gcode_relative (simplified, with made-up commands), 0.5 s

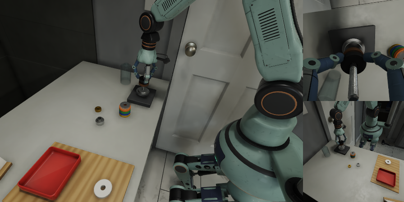R 424 -177 121, 0 0 -100, 60 80 0, 44, tips 0 -28 146, 25 15 146, -28 16 146. Base. Camera 282 487 521, 11 -78 -62, -96 -23 13

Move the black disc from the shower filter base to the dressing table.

G91 G1 X4.1 Y1.9 Z70.4 A0.0 B0.0 C0.0 S29.1
